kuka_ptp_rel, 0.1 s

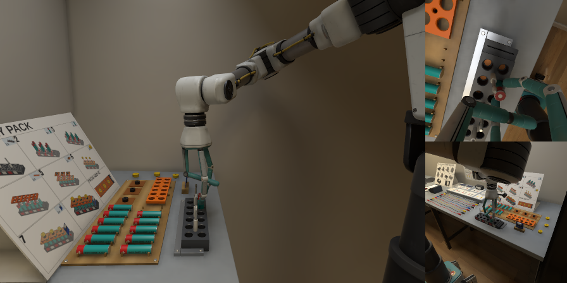R joints 56 69 -86 126 68 -76 -110, 389 -303 61, -8 3 -100, -98 20 9, 49, tips 0 53 154, 18 9 200, -17 10 200. Torso joints 519. Base. Camera 405 304 351, -8 -98 -21, -100 7 5

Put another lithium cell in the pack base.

PTP_REL {A1 0.45, A2 0.27, A3 0.34, A4 0.49, A5 0.59, A6 -0.56, A7 0.02}
GRIP(49.2)
